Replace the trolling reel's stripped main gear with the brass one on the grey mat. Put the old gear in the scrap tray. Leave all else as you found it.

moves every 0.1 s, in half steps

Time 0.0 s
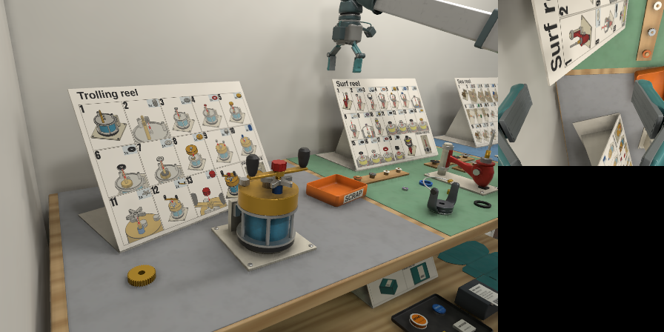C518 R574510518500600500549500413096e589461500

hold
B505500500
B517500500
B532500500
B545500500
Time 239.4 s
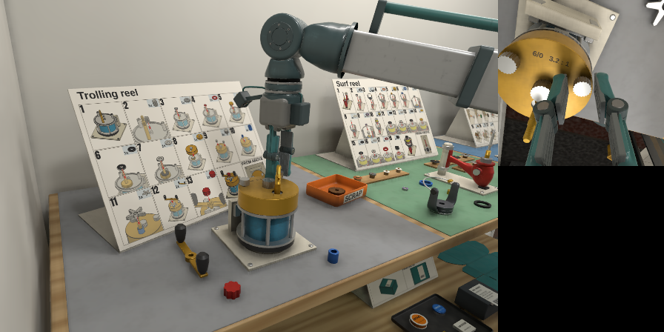C518 R516549396500600500562500579027e538497387

R500500500500500500483
hold
hold
R500500500
hold
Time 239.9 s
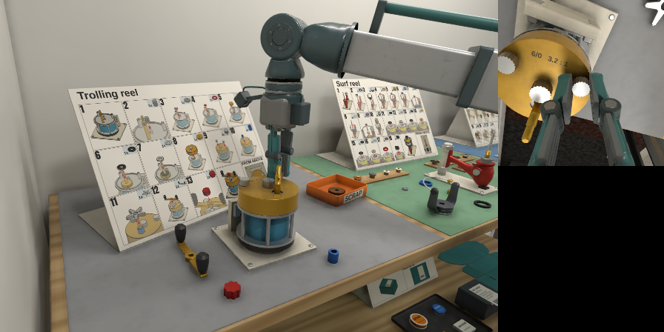C518 R516549396501600500562500579017e538497387

hold
R500500500500514502500
R500500500502554502500
R500500500502596500500
R500500500500622500500
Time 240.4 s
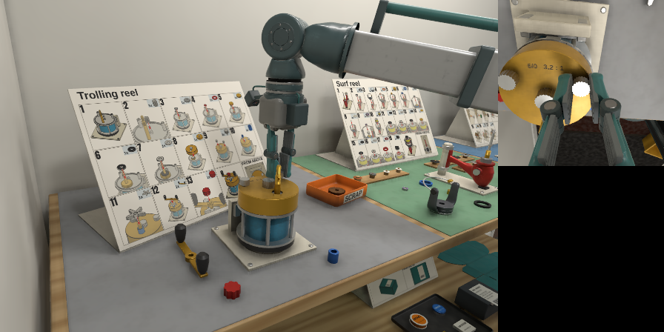C518 R516549396500600500586500552016e539497387

R500500500500632500500
R500500500500634500500
R500500500500634500500
R500502500500634500500
R500502500500636500500
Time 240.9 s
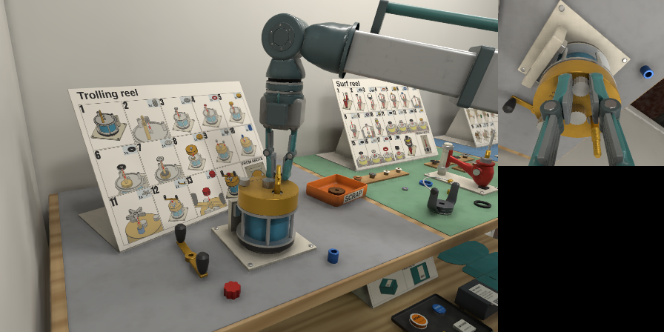C518 R516549396500600500590500456016e539497387

R500502500500636500500
R500502500500636500500
R500502500500636500500
R500502500500636500500
R500502500500634500500
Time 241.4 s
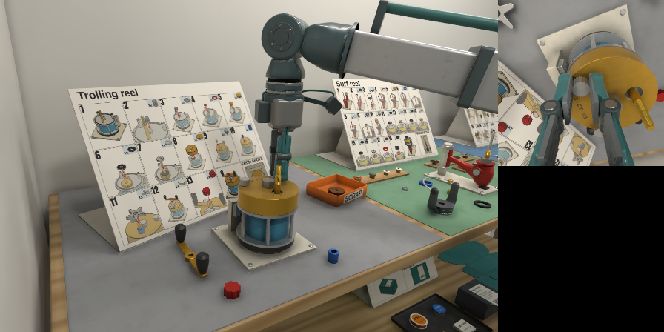C518 R516549396500600500510500400016e539497387

R500502500500634500500
R500502500500636500500
R500502500500636500500
R500502500500636500500
R500502500500634500500
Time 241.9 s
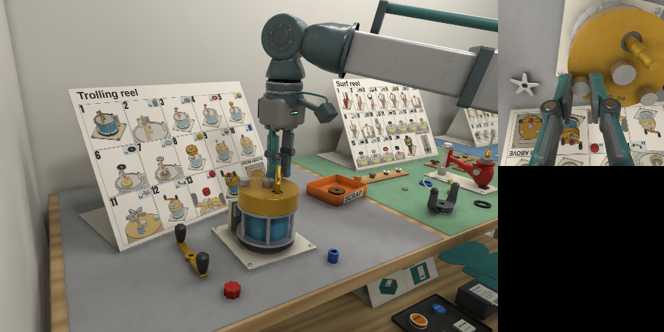C518 R516549396500600500421500439016e538497387

R500502500500636500500
R500502500500636500500
R500502500500636500500
R500502500500634500500
R500502500500634500500
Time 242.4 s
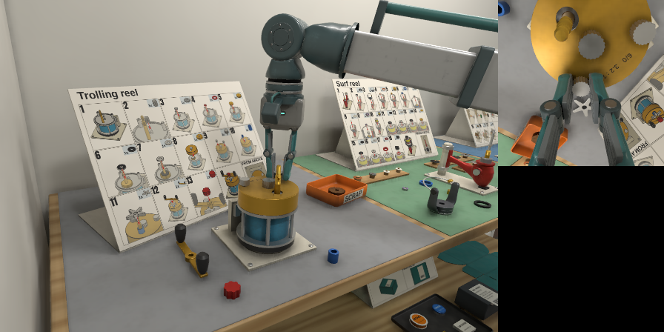C518 R516550396500600500406500535016e538497387

R500502500500636500500
R500502500500636500500
R500502500500636500500
R500502500500634500500
R500502500500624500500
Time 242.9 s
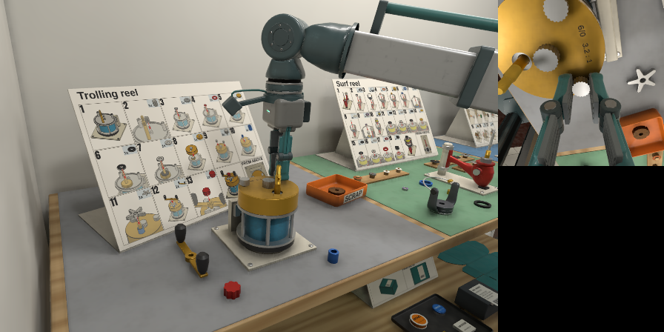C518 R516550396500600500480500598016e538497387

R500502500500588500500
R500502500500550500510
hold
hold
R500500500500502500500
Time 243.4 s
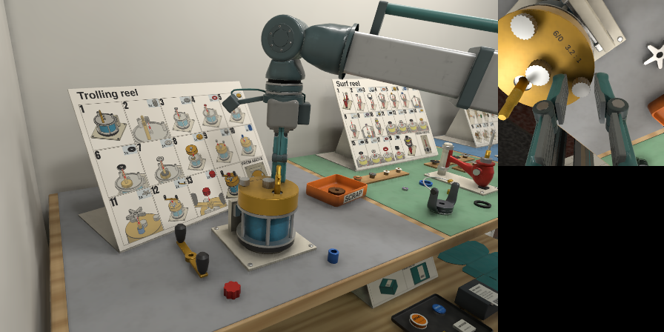C518 R516550396500600500511500599027e539497387

hold
hold
R500500500500486500500
R500500500500446500500
R500500500500404500500
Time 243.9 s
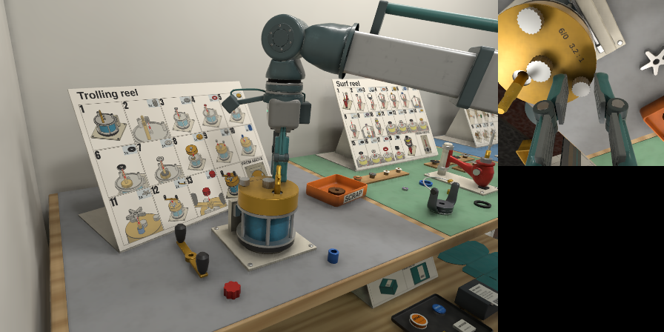C518 R516550396500600500493500600027e539497387

R500500500500376500500
R500500500500368500500
R500500500500364500500
R500500500500364500500
R500500500500364500500
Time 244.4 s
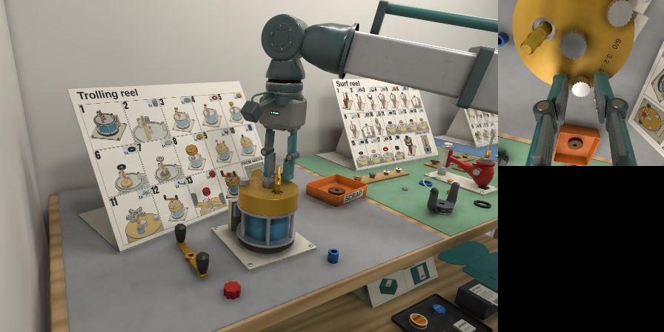C518 R516550396500600500413500549027e539497387

R500500500500364500500
R500500500500364500500
R500500500500364500500
R500500500500364500500
R500500500500364500500
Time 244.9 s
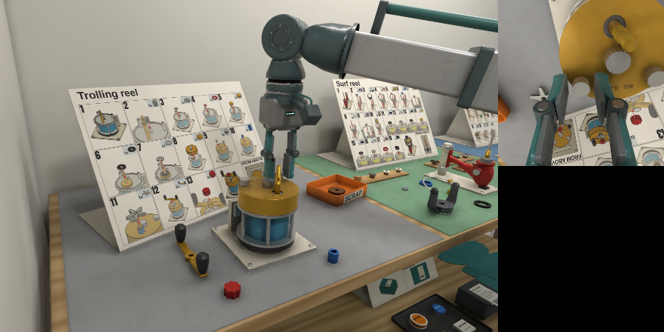C518 R516550396500600500413500451027e539497387

R500500500500364500500
R500500500500364500500
R500500500500364500500
R500500500500364500500
R500500500500364500500
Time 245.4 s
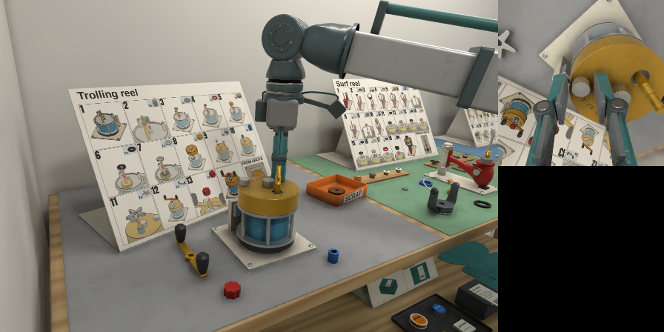C518 R516550396500600500496500400027e539497387

R500498500500364500500
R500498500500364500500
R500500500500364500500
R500500500502364500500
R500500500502364500500
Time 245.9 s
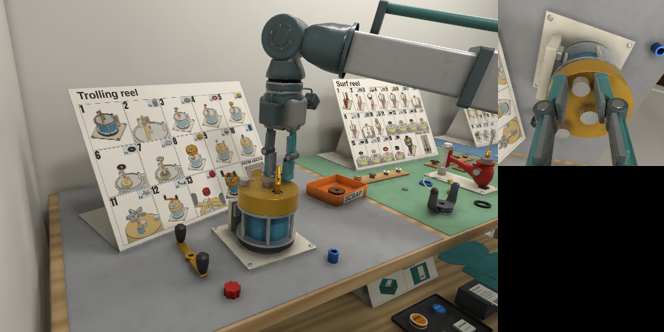C518 R516550396500600500577500436027e539497387

R500500500500364500500
R500500500500364500500
R500500500500364500500
R500500500500364500500
R500500500500364500500
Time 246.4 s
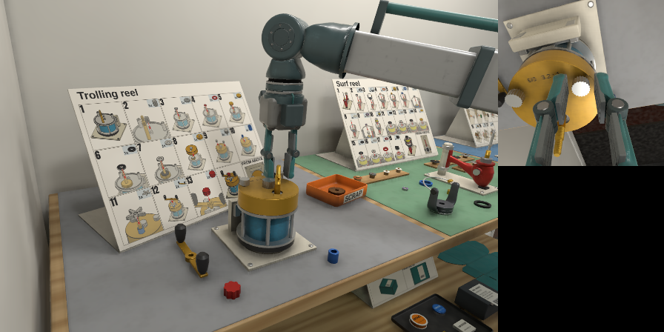C518 R516550396500600500591500541027e539497387

R500500500500378500500
R500500500500418500500
hold
hold
hold
